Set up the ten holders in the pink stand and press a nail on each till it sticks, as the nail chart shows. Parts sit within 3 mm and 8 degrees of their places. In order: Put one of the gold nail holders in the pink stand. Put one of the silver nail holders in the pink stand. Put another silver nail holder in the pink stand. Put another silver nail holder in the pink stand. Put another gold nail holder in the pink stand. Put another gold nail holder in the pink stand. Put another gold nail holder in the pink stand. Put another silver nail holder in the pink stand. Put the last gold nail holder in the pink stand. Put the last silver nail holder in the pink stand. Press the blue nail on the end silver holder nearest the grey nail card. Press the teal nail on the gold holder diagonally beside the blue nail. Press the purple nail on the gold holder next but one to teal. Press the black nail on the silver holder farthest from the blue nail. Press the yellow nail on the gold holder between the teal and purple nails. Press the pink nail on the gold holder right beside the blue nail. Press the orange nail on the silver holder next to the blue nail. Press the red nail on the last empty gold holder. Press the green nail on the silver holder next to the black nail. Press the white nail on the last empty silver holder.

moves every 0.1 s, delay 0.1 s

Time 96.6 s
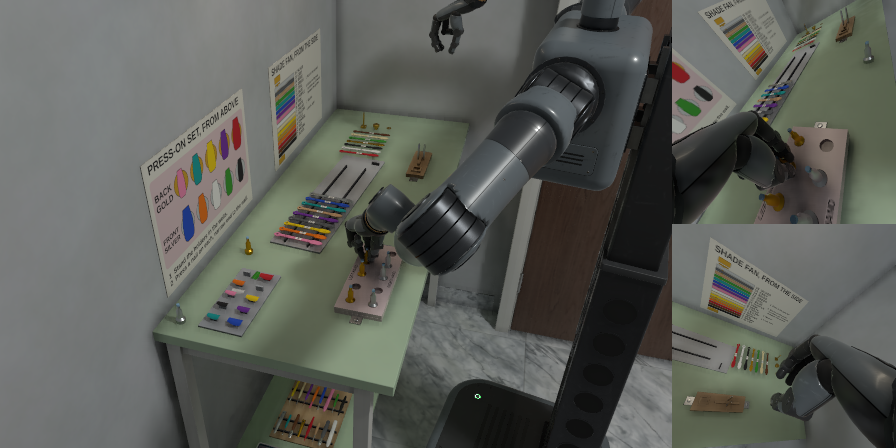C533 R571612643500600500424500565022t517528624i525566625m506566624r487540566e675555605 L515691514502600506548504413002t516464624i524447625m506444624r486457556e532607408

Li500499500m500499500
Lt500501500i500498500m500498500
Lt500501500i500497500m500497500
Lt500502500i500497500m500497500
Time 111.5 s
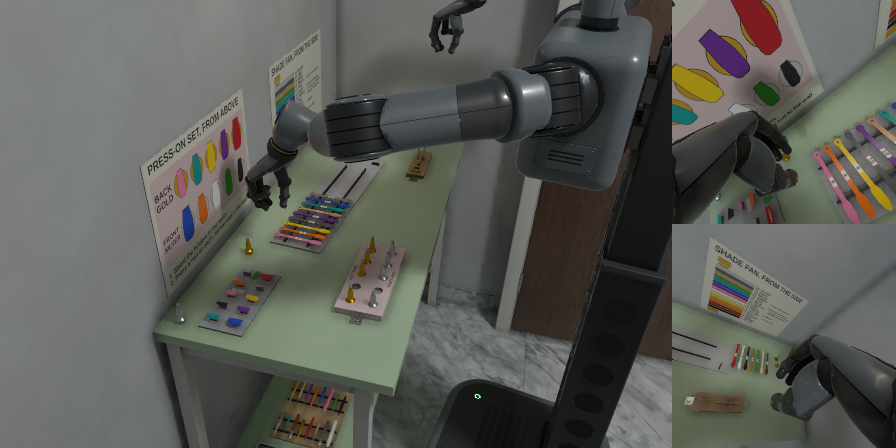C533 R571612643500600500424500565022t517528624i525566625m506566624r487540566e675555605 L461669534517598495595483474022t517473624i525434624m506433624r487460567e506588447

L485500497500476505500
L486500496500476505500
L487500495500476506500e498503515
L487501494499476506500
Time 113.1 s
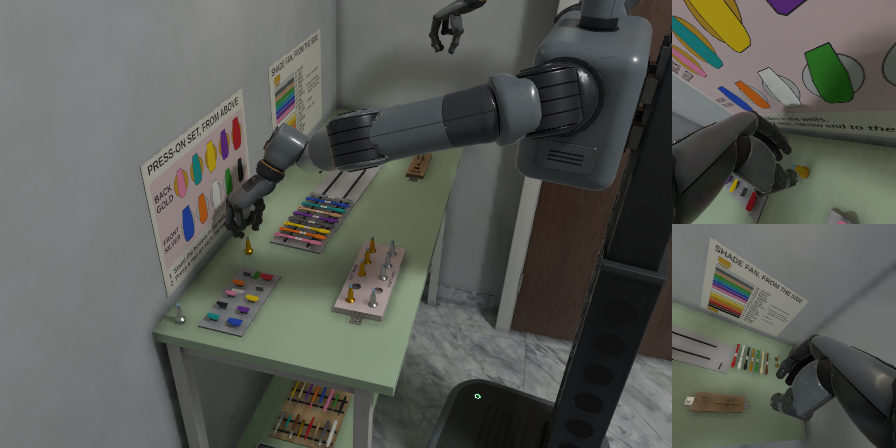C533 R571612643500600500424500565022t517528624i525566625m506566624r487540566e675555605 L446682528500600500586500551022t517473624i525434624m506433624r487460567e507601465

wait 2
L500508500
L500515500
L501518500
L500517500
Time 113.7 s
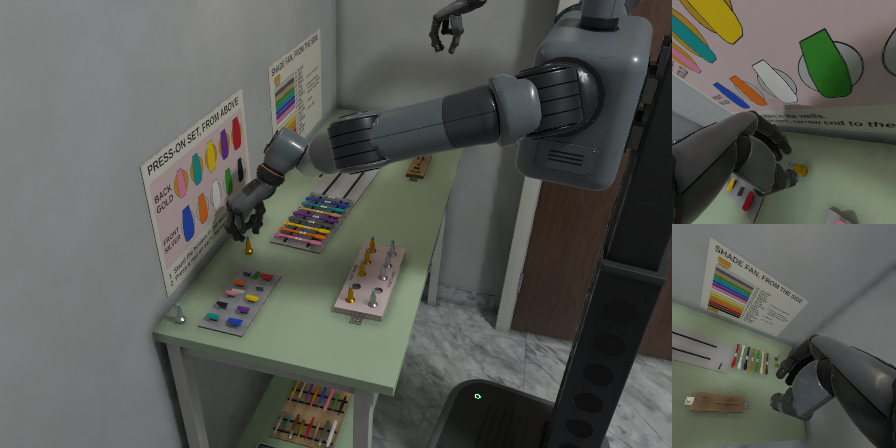C533 R571612643500600500424500565022t517528624i525566625m506566624r487540566e675555605 L446686528500600500586500551022t517473624i525434624m506433624r487460567e508603466

L500516501
L500512500
L500507500
hold
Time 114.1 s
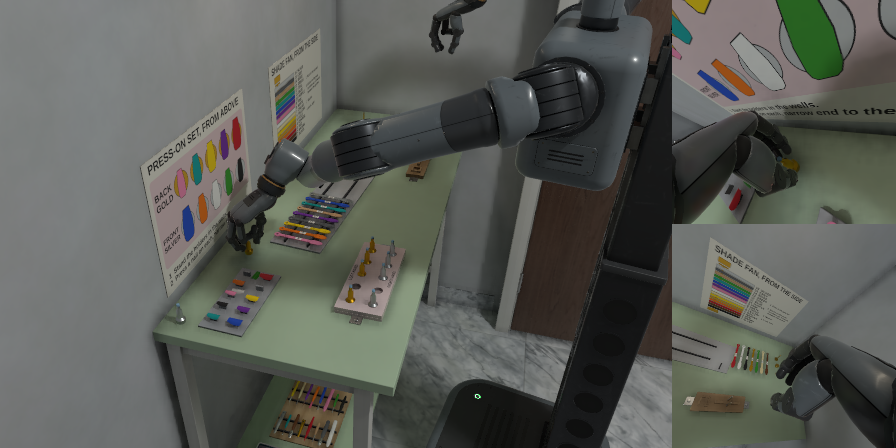C533 R571612643500600500424500565022t517528624i525566625m506566624r487540566e675555605 L446692528500600500586500551022t517473624i525434624m506433624r487460567e509607469

hold
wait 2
Lt500495500i500504500m500505500
hold
Lt500495500i500504500m500505500
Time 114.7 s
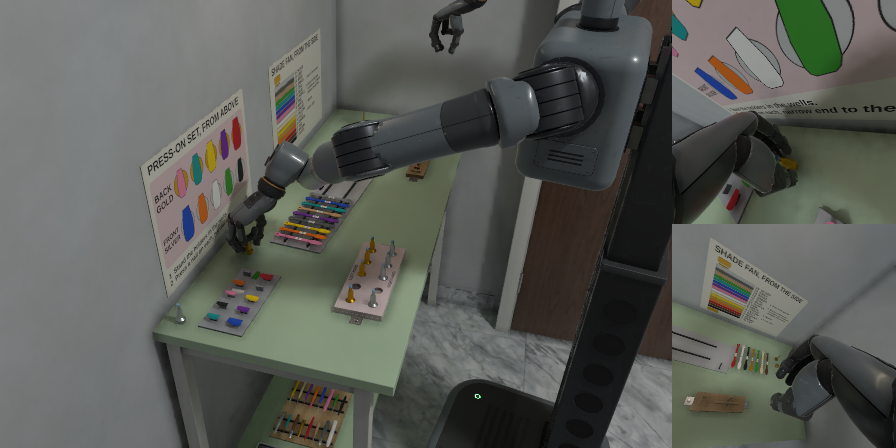C533 R571612643500600500424500565022t517528624i525566625m506566624r487540566e675555605 L446693528500600500586500551021t517472624i525435624m506435625r487460567e509607469

Lt500495500i500504500m500505500
Lt500496500i500504500m500505500
Lt500495500i500505500m500505500
Lt500495500i500505500m500505500
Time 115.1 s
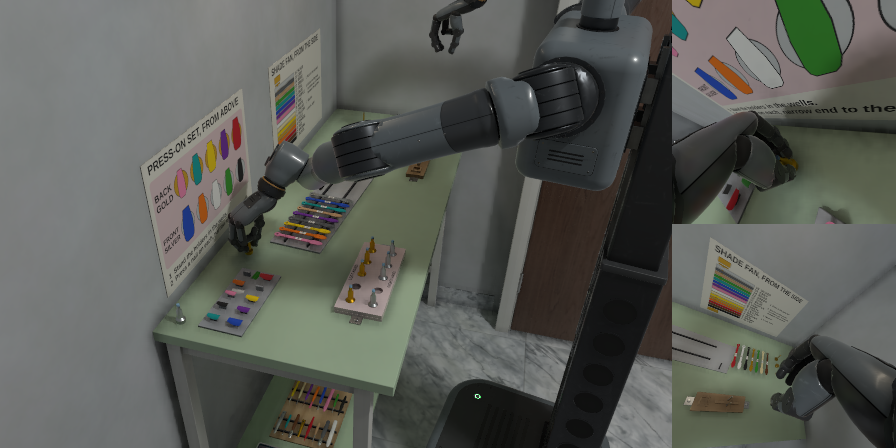C533 R571612643500600500424500565022t517528624i525566625m506566624r487540566e675555605 L446693528500600500586500551008t517465624i525440625m506441625r487460567e509607469

Lt499500500i500501500m500505500
Lt500496498i500502499m500501499
Lt501492497i500503498m500502498r500500498
L501499500t501491497r500500497
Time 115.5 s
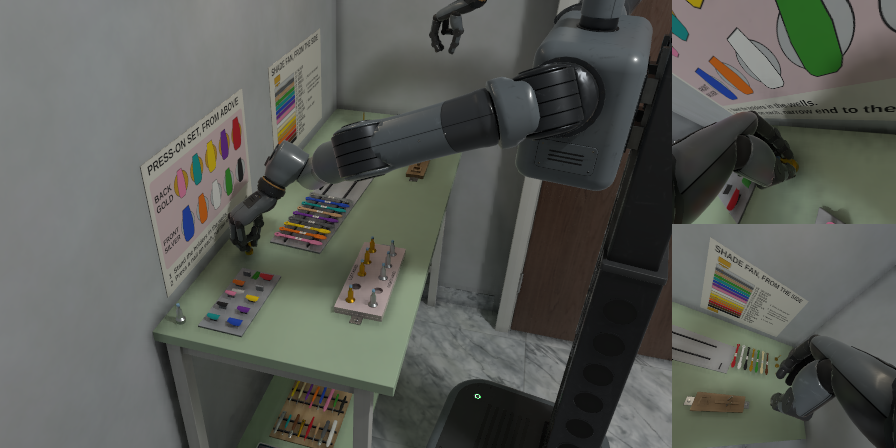C533 R571612643500600500424500565022t517528624i525566625m506566624r487540566e675555605 L446693528500600500586500551005t517465624i524442625m506445625r487460567e509607469

L500496500r500500497
L500491500500502500500i500504499r500500497
L500486500500504500500m500503498r500500497
L500478500500506501500r500500497e495484486
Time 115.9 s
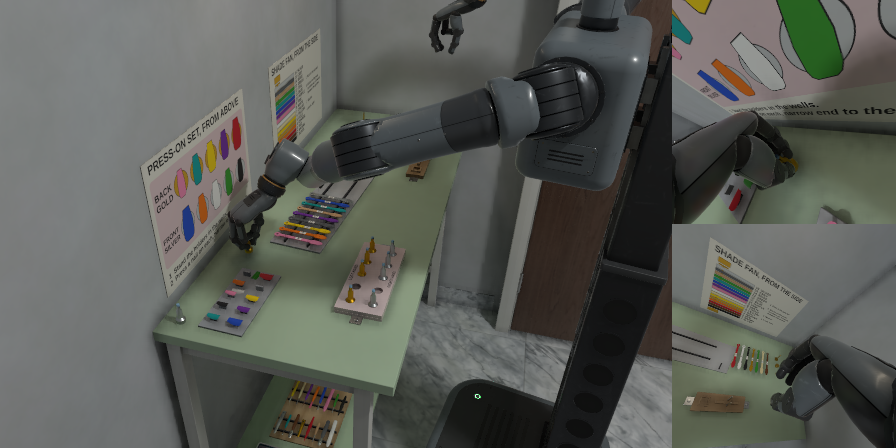C533 R571612643500600500424500565022t517528624i525566625m506566624r487540566e675555605 L446691528500600500587500550003t517463623i525442624m506444624r487460563e509606468

L500468499500509501500i500505499r500500497e493478482
L502463497500511500500m500503499e494475476
L504461495500511500500t501492498r500499497e496474473
L514468486500513500500i500505498
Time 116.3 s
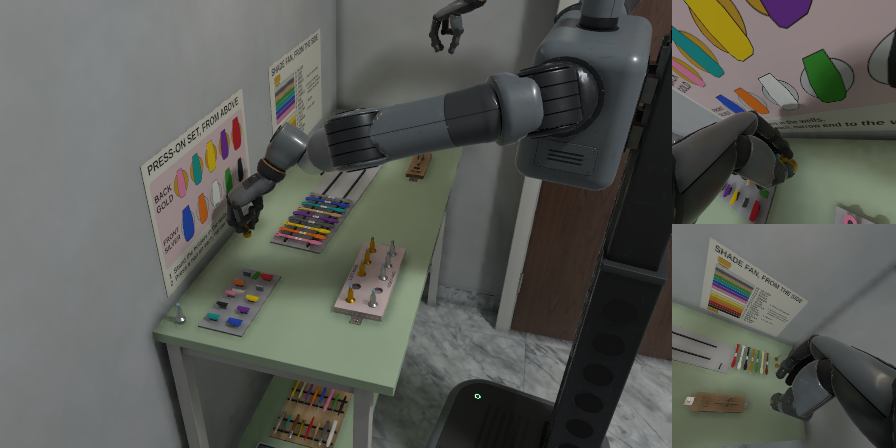C533 R571612643500600500424500565022t517528624i525566625m506566624r487540566e675555605 L446678528499600500592501538003t517463623i524442625m506445624r487460559e506597460

L528480474500515500500t501490497i500506498m500504498
L543491467500517500500r500499499
L554497465500518500500e515484447
L559500467500519500500r500499499e521484448
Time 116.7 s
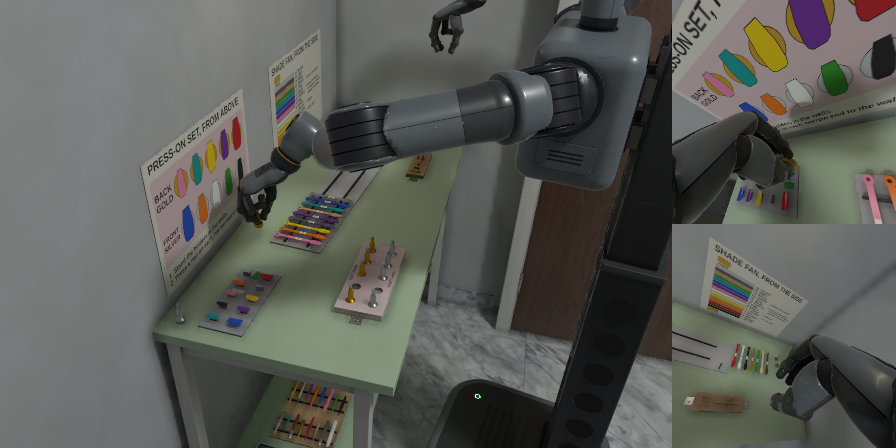C533 R571612643500600500424500565022t517528624i525566625m506566624r487540566e675555605 L457668518498600500599502517002t517462623i524442625m506445624r487458557e508589440

L561501469500519500500e524486452
L561501471500519500500e527488455
L561503471500519499500e530488460
L556506473500518499500
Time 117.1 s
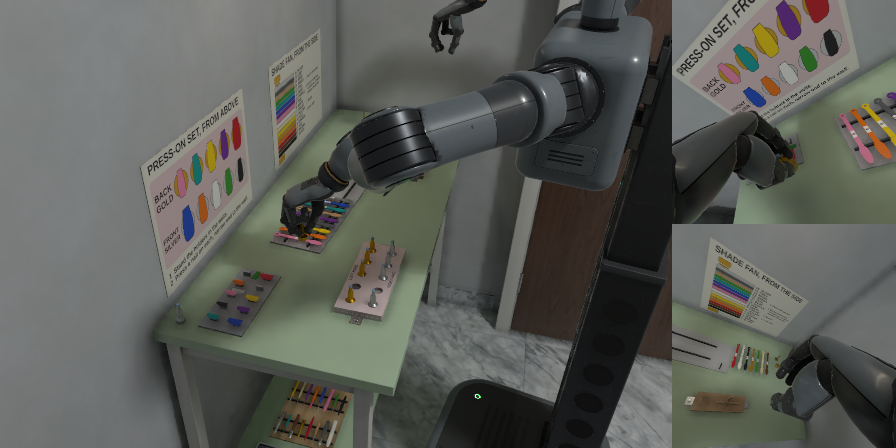C533 R571612643500600500424500565022t517528624i525566625m506566624r487540566e675555605 L483668504496600501599504488002t517462623i524442625m506445624r486458556e518582419

L548510477500515499500
L537515482500511499500
L526519487
L517522492500502499500
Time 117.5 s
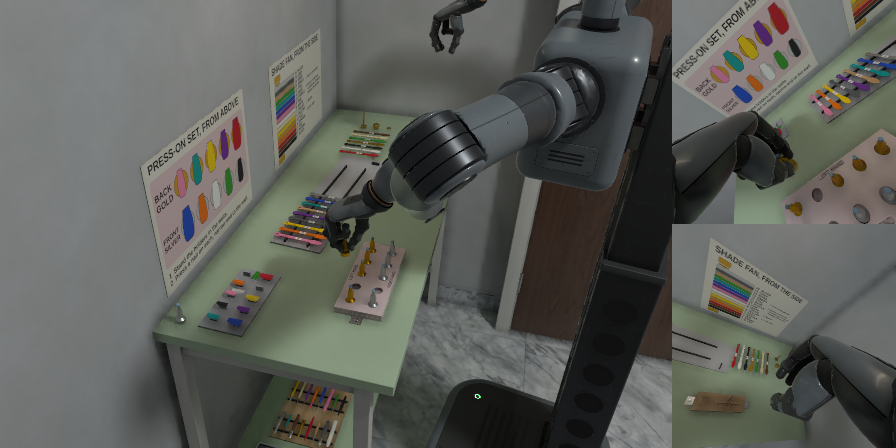C533 R571612643500600500424500565022t517528624i525566625m506566624r487540566e675555605 L504672494496600502594504466002t517462623i524442625m506445624r486458556e529580407

L511524495
L506524497
L502522499e493513507
L500515500e494508506
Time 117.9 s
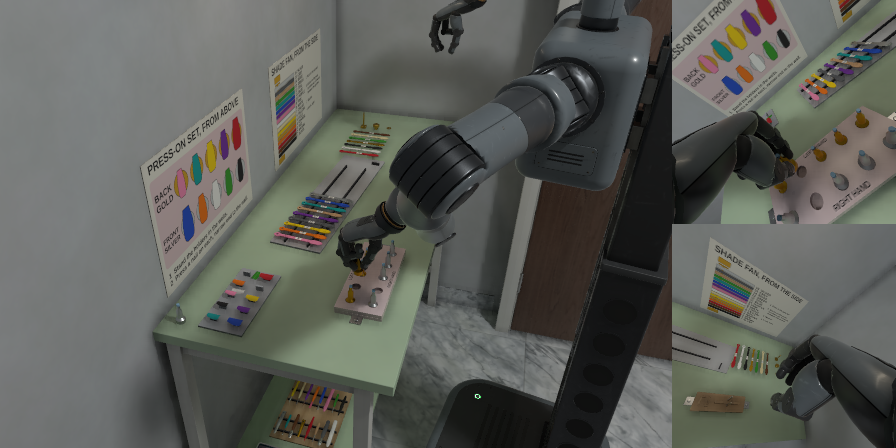C533 R571612643500600500424500565022t517528624i525566625m506566624r487540566e675555605 L509682492497600502593504464002t517462623i524442625m506445624r486458556e528585407

L500506500
L500501500
hold
hold
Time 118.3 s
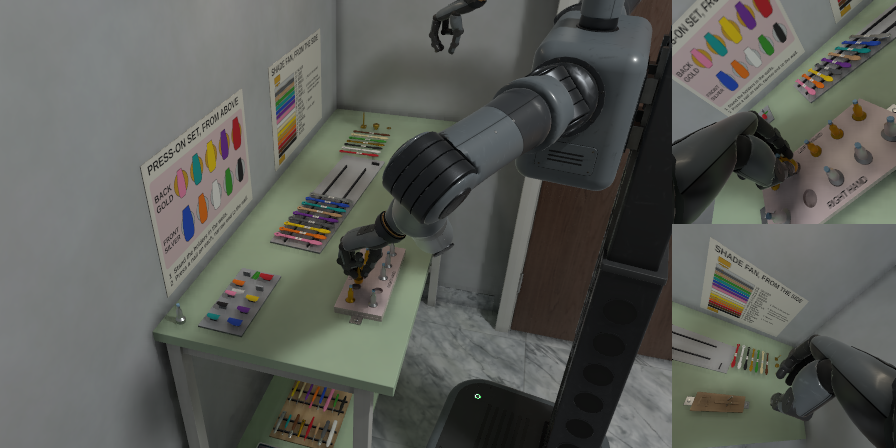C533 R571612643500600500424500565022t517528624i525566625m506566624r487540566e675555605 L510686492497600502593503464002t517462623i524442625m506445624r486458556e527587408

hold
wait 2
L500500500502500501500
L500502500504500502500
L499504499
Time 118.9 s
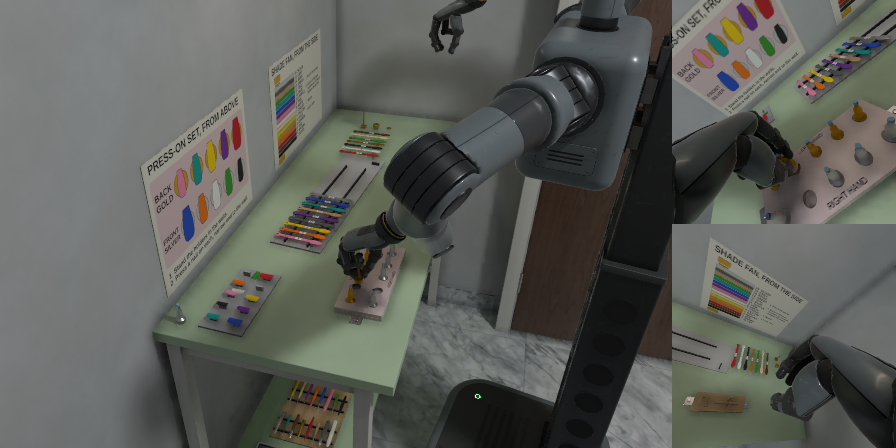C533 R571612643500600500424500565022t517528624i525566625m506566624r487540566e675555605 L509686492496600504593505464002t517462623i524442625m506445624r486458556e527587408

L498506499
L498506499501500500500
L498505500
L499504500
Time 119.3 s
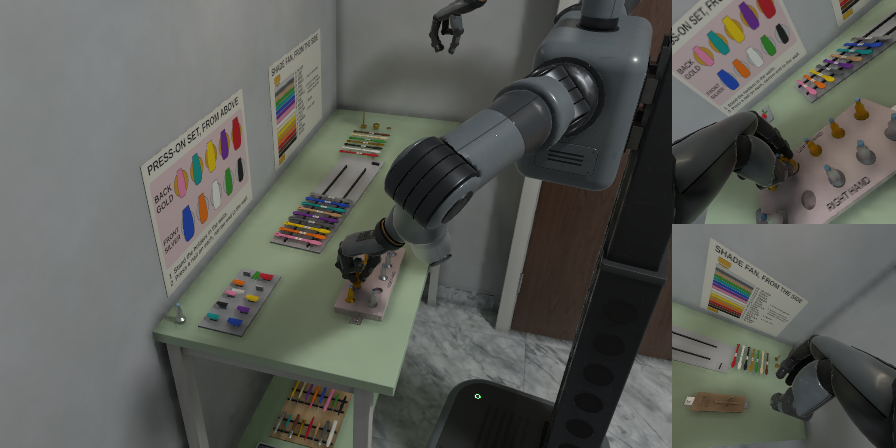C533 R571612643500600500424500565022t517528624i525566625m506566624r487540566e675555605 L509689491495600506593507464002t517462623i524442625m506445624r486458556e527589408

L499503499i499507497m500503499
L499503499
L500503499
L500504500
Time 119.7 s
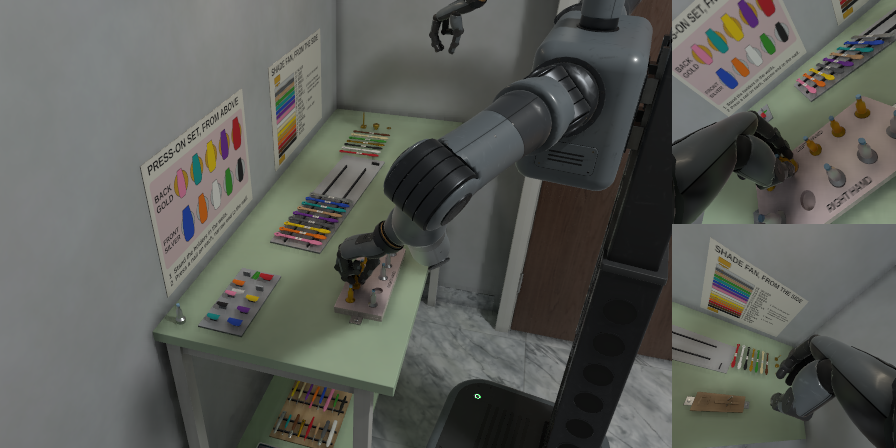C533 R571612643500600500424500565022t517528624i525566625m506566624r487540566e675555605 L508690491495600506593507464002t517462623i524443624m506445624r486458556e527590408

L501505501
hold
hold
hold
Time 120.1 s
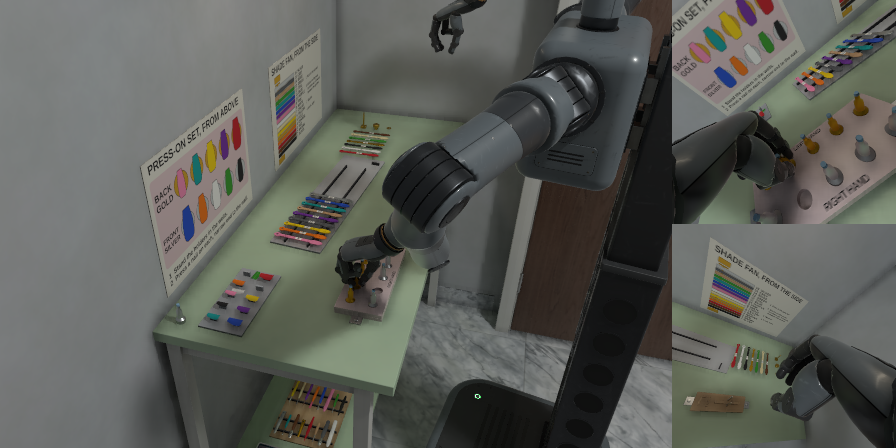C533 R571612643500600500424500565022t517528624i525566625m506566624r487540566e675555605 L508691491495600506593507464002t517462623i524443624m506445624r486458556e527591409

hold
hold
Lt500496499i500503499m500502499
Lt499500500i500501500m500501500
Lt500501500i500499500m500499500
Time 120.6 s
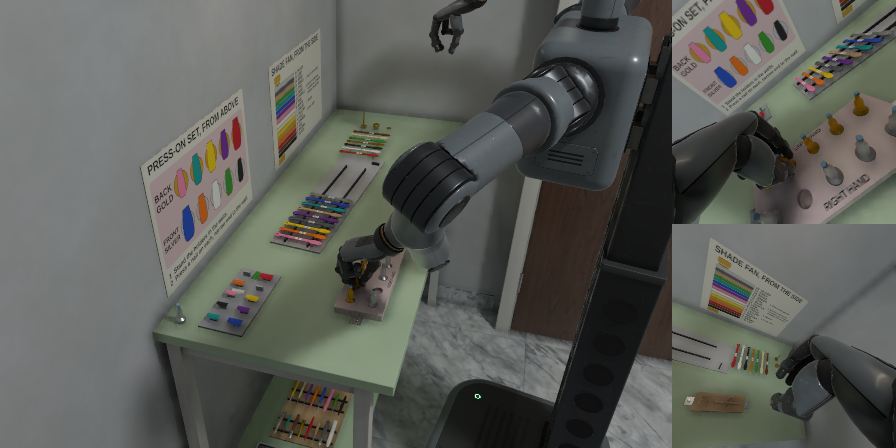C533 R571612643500600500424500565022t517528624i525566625m506566624r487540566e675555605 L508691491495600506593507464002t517462623i524442624m506445624r486458556e527591409

Lt500501500i500498500m500498500
Lt500502500i500498500m500497500
Lt500503500i500498500m500496500
Lt500508500i501492500m500490500r500501504
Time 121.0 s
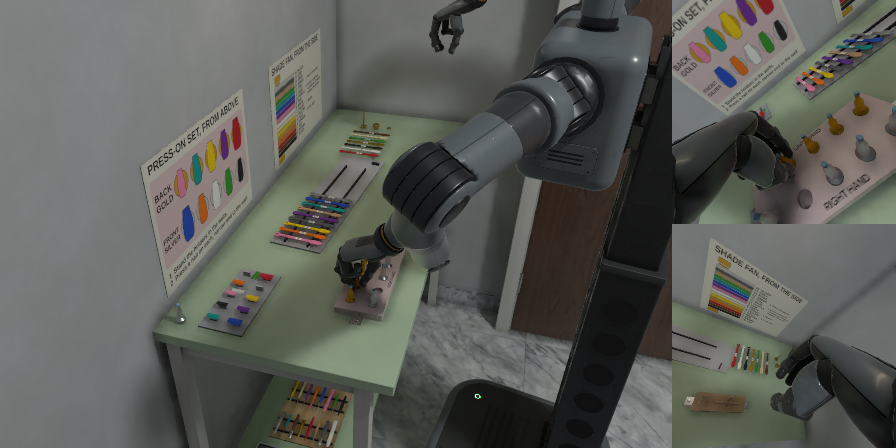C533 R571612643500600500424500565022t517528624i525566625m506566624r487540566e675555605 L508691491495600506593507464006t517464624i525440625m506443624r486458556e527591409

Li501493500m500492500r500501505
Li500497500r500501505
Lr500501506
L499495500500498500500i500501500r500501505
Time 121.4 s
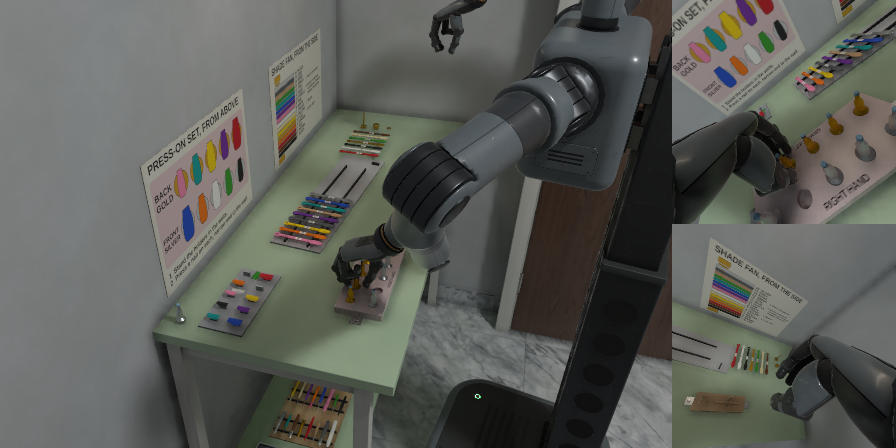C533 R571612643500600500424500565022t517528624i525566625m506566624r487540566e675555605 L508692491495600506593507464022t517472624i525433625m506434624r487459561e527591409

L498485500500494501500r500501504
L497476500500491501500r500500502
L496472501500490501500
L492472500499489501500
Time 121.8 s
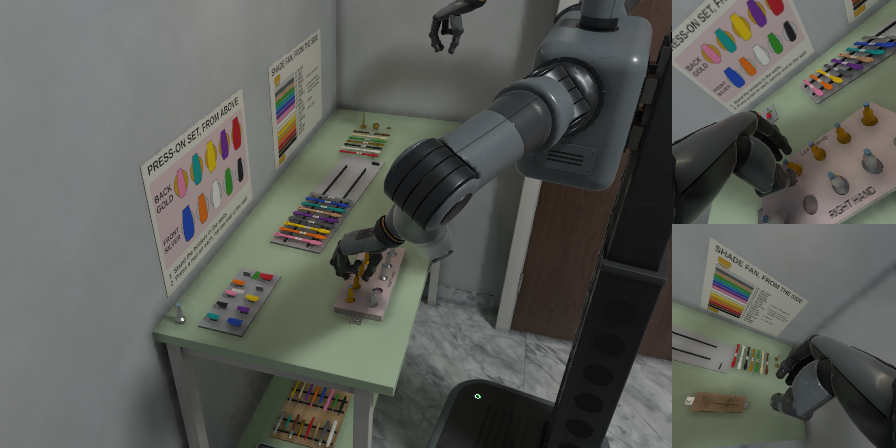C533 R571612643500600500424500565022t517528624i525566625m506566624r487540566e675555605 L508686491494600506596507472022t517472624i525434625m506434624r487460566e528589408

L487475498499489501500
L481479496500489501500e499486501
L476483494500489501500
L467487491499487501500
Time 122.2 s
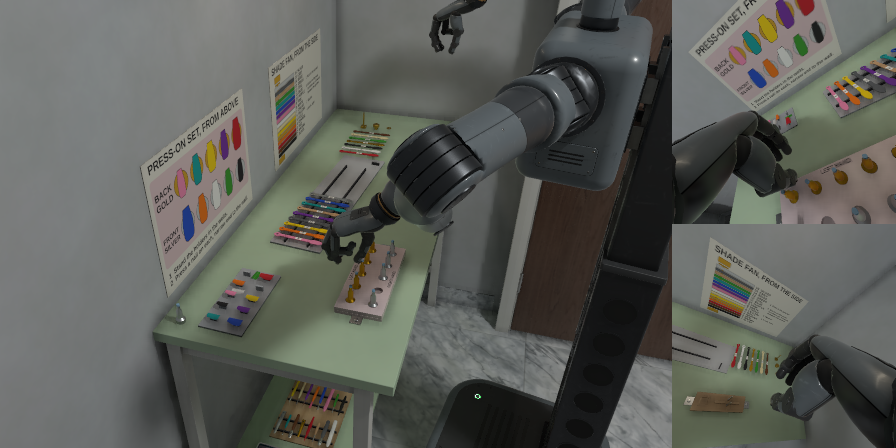C533 R571612643500600500424500565022t517528624i525566625m506566624r487540566e675555605 L502675491492600504599509488022t517472624i525434625m506434624r487460567e528583407

L458490488499483502500
L450493486499480502500
L443497484498478502500
L438500482498477502500
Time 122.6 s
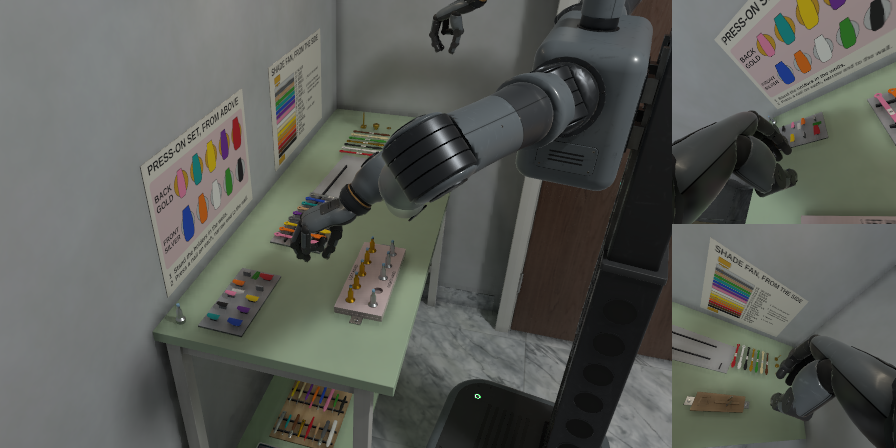C533 R571612643500600500424500565022t517528624i525566625m506566624r487540566e675555605 L484670485489599501599511513022t517472624i525434625m506434624r487460567e526581410

L438502482498477502500e482506520
L438502482498477503500e482507524
L439502482498476503500
L443503484498478502500
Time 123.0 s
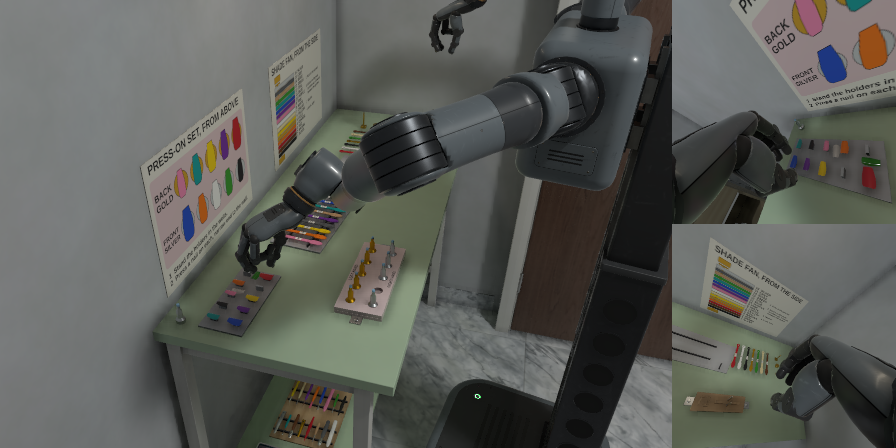C533 R571612643500600500424500565022t517528624i525566625m506566624r487540566e675555605 L457670477488599495588514546022t517472624i525434625m506434624r487460567e519584418

L449505487498481502500
L459506489498486502500
L469506492498492501500
L476507493499497501500
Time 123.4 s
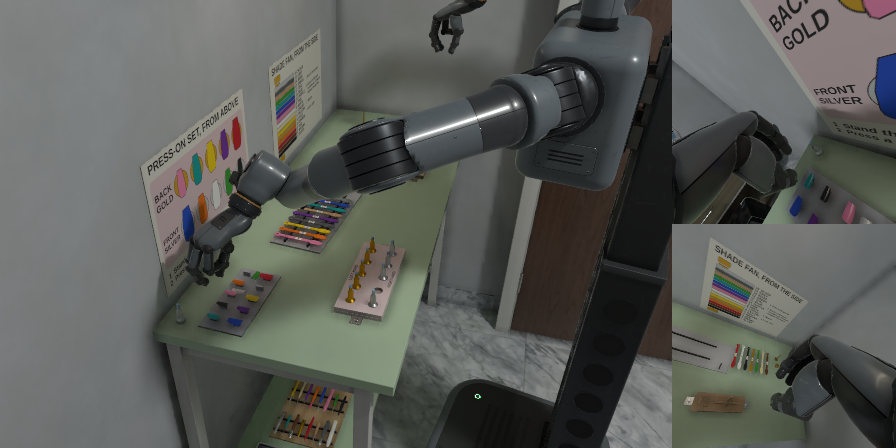C533 R571612643500600500424500565022t517528624i525566625m506566624r487540566e675555605 L435672471488599489571516569022t517472624i525434625m506434624r487460567e512591430

L480508495
L483511496
L485514498e496508514
L487516499
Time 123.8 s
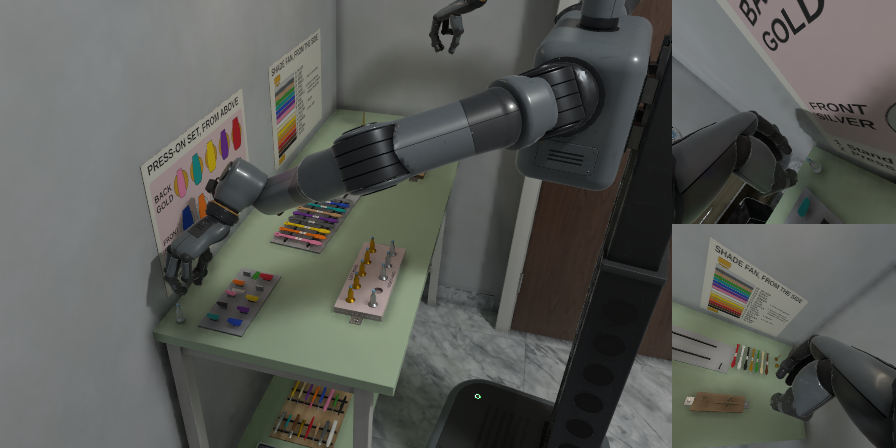C533 R571612643500600500424500565022t517528624i525566625m506566624r487540566e675555605 L426676469488599488568517571022t517472624i525434625m506434624r487460567e510595436

L488514500
L492511499
hold
hold
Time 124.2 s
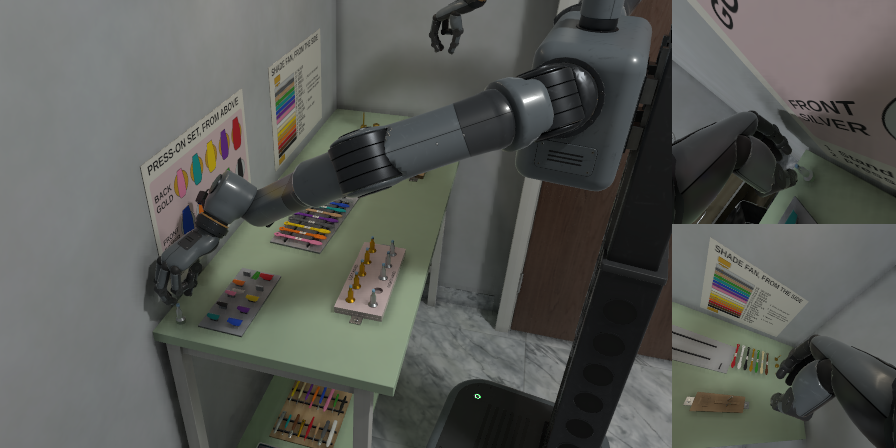C533 R571612643500600500424500565022t517528624i525566625m506566624r487540566e675555605 L420682469488599488569517571022t517472624i525434625m506434624r487460567e509599442

hold
hold
hold
L499508501
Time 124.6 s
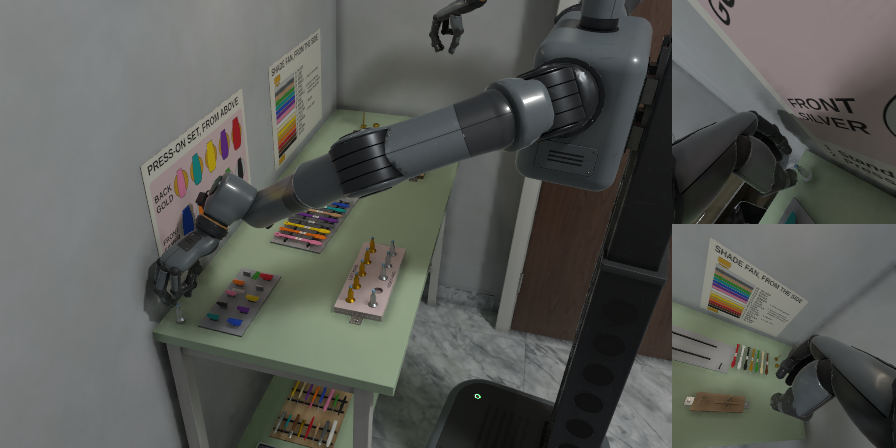C533 R571612643500600500424500565022t517528624i525566625m506566624r487540566e675555605 L420682469488599488569517571022t517472624i525434625m506434624r487460567e509599442

L498515501
L498518501
L498517501
L499516501
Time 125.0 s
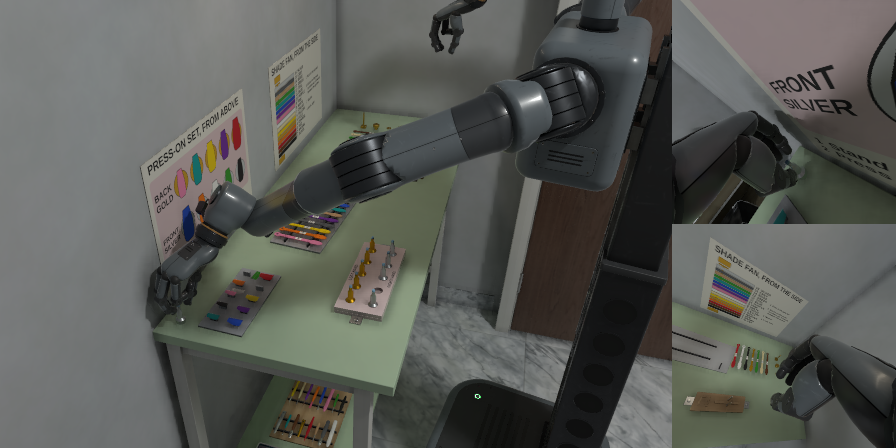C533 R571612643500600500424500565022t517528624i525566625m506566624r487540566e675555605 L420688469488599488569517571022t517472624i525434625m506434624r487460567e509603445

L500513500
L500507500
hold
hold
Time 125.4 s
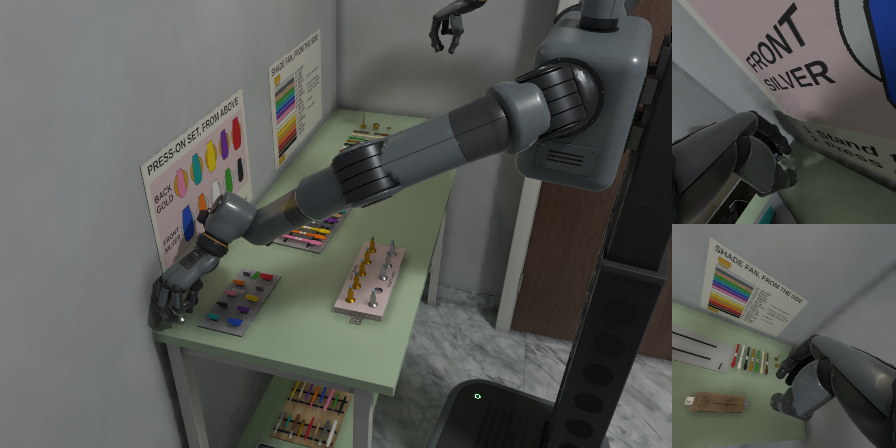C533 R571612643500600500424500565022t517528624i525566625m506566624r487540566e675555605 L419693469488599488569517571022t517472624i525434625m506434624r487460567e510607448

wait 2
Lt500495500i500505500m500504500
hold
Lt500495500i500505500m500505500
Lt500496500i500505500m500505500
Lt500496500i500505500m500505500
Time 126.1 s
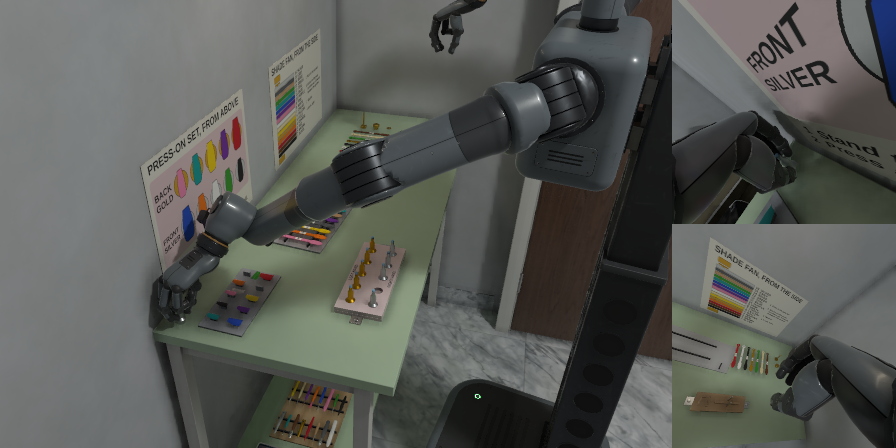C533 R571612643500600500424500565022t517528624i525566625m506566624r487540566e675555605 L419693469488599488569517571013t517468624i525439625m506438624r487460567e510607448

Lt500496500i499505500m500505500
Lt500496500i499506500m500505500
Lt500499500i500501500m500501500
Lt500495498i500502499m500501499r500500499
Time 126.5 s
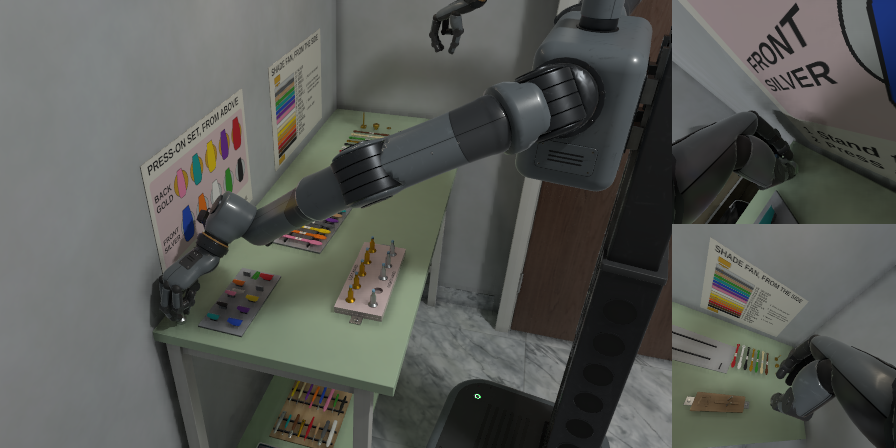C533 R571612643500600500424500565022t517528624i525566625m506566624r487540566e675555605 L419693469488599488569517571005t517465624i524444625m506443625r487460567e510607448

Lt501490497i500503498m500503498r500500497
Lt501489496i500505497m500504497
Li500505498r500500497
Lt501490497i500506498m500505498r500500497
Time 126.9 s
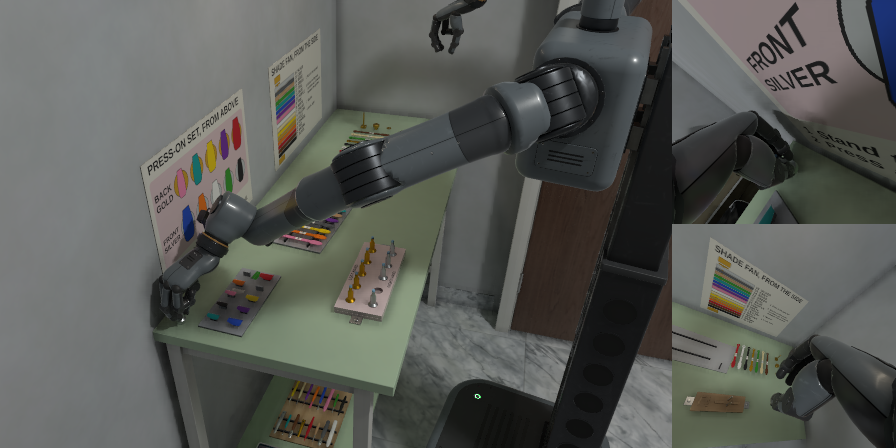C533 R571612643500600500424500565022t517528624i525566625m506566624r487540566e675555605 L419693469488599488569517571003t517463623i524444624m506443624r487460564e510607448

Lr500500497
L500499500r500500497
L500497500
L502492499r500499497
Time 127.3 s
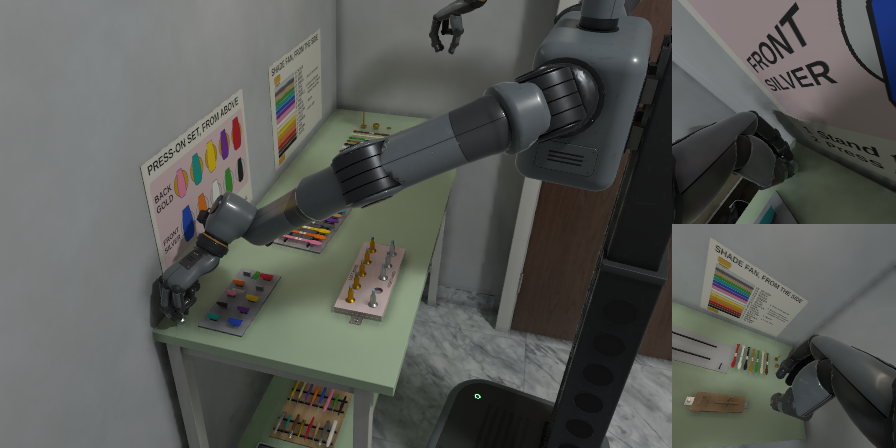C533 R571612643500600500424500565022t517528624i525566625m506566624r487540566e675555605 L419693469488599488569517571002t517463623i524445624m506443624r487460561e510607448

L505488499
L509482500e499483485
L514475499r500499499e499477480
L521472500500503499500
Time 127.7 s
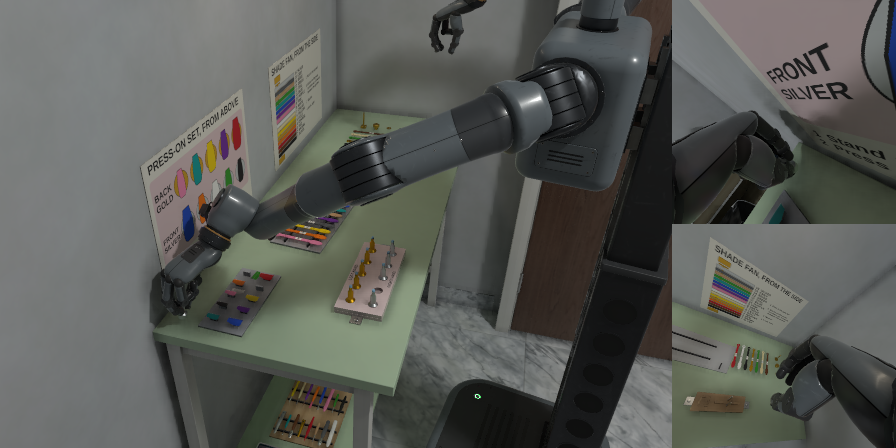C533 R571612643500600500424500565022t517528624i525566625m506566624r487540566e675555605 L422688469488598488569517571002t517463623i524445624m506443624r487459558e509602444

L527474503500510499500
L532478505500517500500
L536483506500522500500
L537487507500524500500
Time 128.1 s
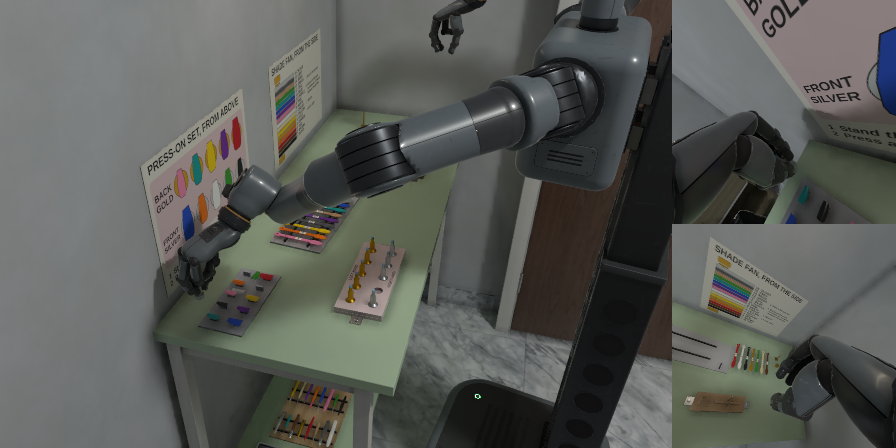C533 R571612643500600500424500565022t517528624i525566625m506566624r487540566e675555605 L432676470486598489578518560002t517463623i524445624m506443624r487458557e512592429

L538488508500524500500
L538490508500523499500
L539492508500523499500
L539494507501524500500
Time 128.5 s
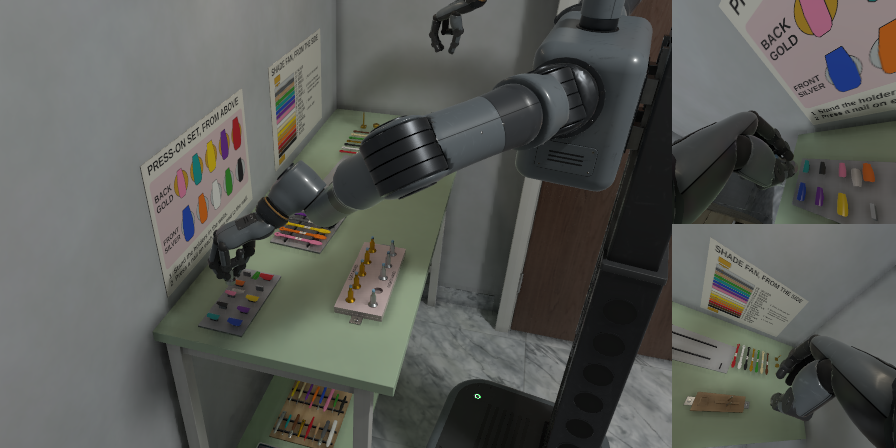C533 R571612643500600500424500565022t517528624i525566625m506566624r487540566e675555605 L449671474482598494594519529002t517463623i524445624m506443624r487458557e521583415

L540496507501524500500
L540498507501524500500
L540500506500524499500
L540501506500524499500
